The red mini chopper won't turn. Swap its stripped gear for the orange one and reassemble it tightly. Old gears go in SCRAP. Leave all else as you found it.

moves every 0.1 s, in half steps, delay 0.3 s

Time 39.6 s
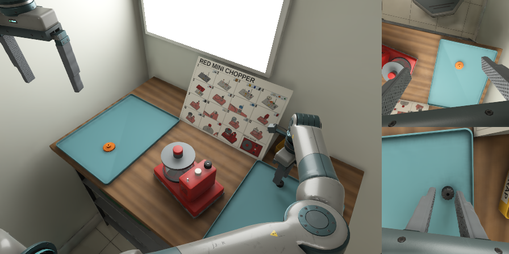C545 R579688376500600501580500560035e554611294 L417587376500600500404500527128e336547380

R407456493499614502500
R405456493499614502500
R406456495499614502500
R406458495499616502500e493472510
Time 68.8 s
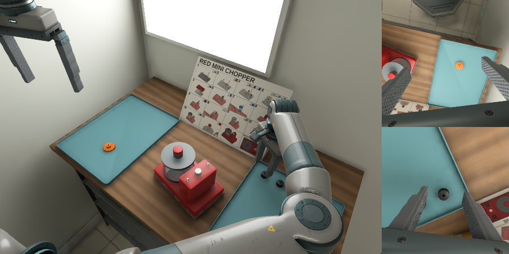C545 R564681383500600501471499596075e553611298 L417587376500600500404500527128e336547380

R376442460499570502500
R376444460499570502500
R375444462499570502500e494470504
R375444462499570502500e491462511
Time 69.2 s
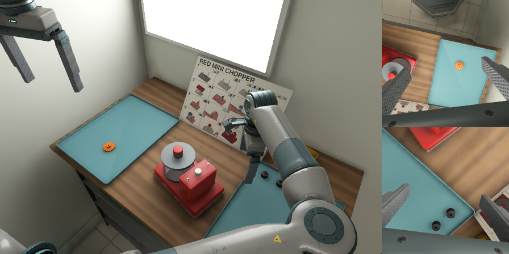C545 R545671378501600501508499600127e554607292 L417587376500600500404500527128e336547380

R379450462499568502500
R385462464499564502500
R405480468499552502500
R431502478497536501500
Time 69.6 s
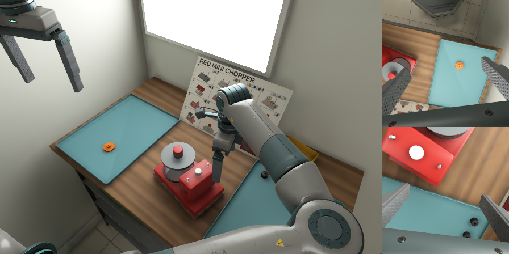C545 R525662371501600501547499588127e553602291 L417587376500600500404500527128e336547380

R460514487499522502500
R479514493499510502500
hold
R495500498
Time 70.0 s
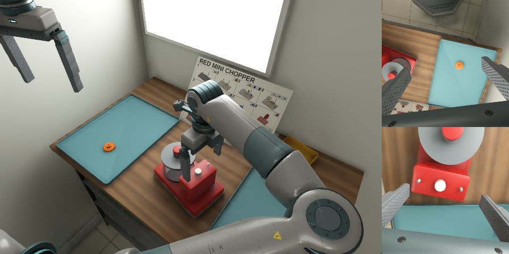C545 R508658366501600501572499569127e552598294 L417587376500600500404500527128e337547380

hold
hold
R497516501
R497536501499498502500
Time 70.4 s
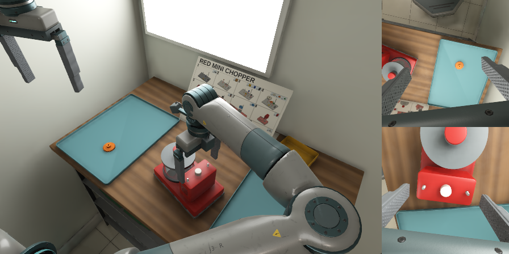C545 R506660366500600500575500566127e552598294 L417587376500600500404500527128e337547380

R497556501
R498560499e502520505
R498552499
R498538499
R496522498
